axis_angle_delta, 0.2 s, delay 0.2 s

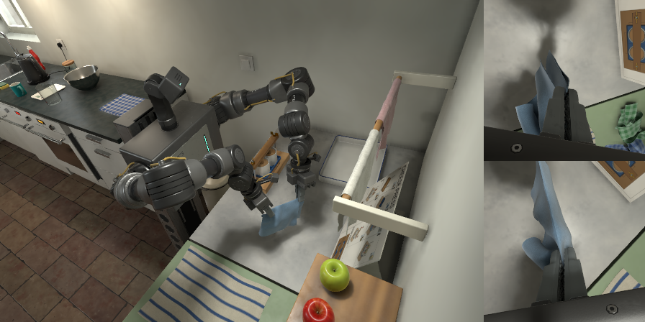R 472 -41 199, 31 18 -93, 82 -55 16, 3. L 539 66 199, 6 -22 -97, 84 -51 17, 3. Base. Camera 829 -580 1026, -47 58 -66, 84 52 -14

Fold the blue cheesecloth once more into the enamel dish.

right position: 0.0 0.0 0.0; rotation: -0.63 0.24 0.74 0.1; gripper: 0.0
left position: -0.1 0.1 0.1; rotation: 0.36 -0.40 0.85 0.1; gripper: 0.0
base: 0.0 0.0 5.5
